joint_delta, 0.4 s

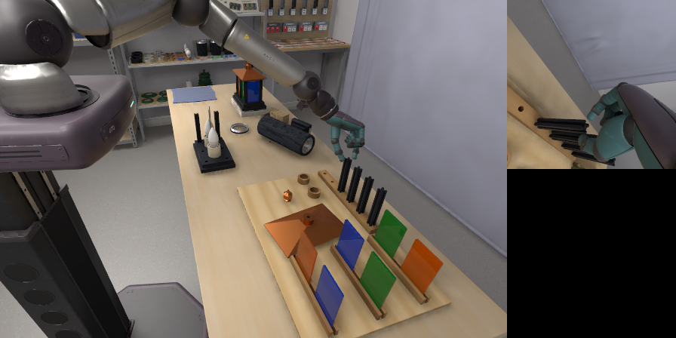R joints -52 86 -53 68 38 15 -4, 698 179 154, 11 -47 -88, 97 23 0, 14, tips 15 26 124, 15 67 126, 6 44 74, -10 40 66, -21 38 60. Torso joints 840. Base. Camera 367 -487 578, 7 82 -56, 100 -8 1

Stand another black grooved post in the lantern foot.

R504536493475504499525501t499499500i500500500m500499500r500500500l500500499 B500500500
